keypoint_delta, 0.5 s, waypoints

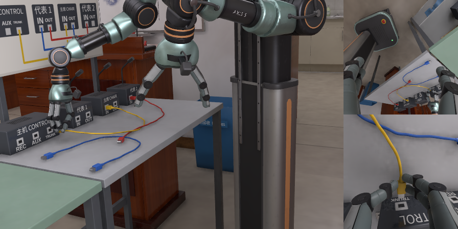R -390 369 1284, -5 99 -12, -43 -13 -89, 7, tips 0 -12 144, 12 10 146, -12 14 147. L -9 195 852, -13 93 34, -98 -7 -19, 126, tips 0 75 145, 12 -74 147, -12 -74 147. Base. Camera 1194, -1 26 97, 100 6 0

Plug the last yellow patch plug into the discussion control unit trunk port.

R494504503496499494502501506t500527483i500478488m500475488 L501500500 B500500500
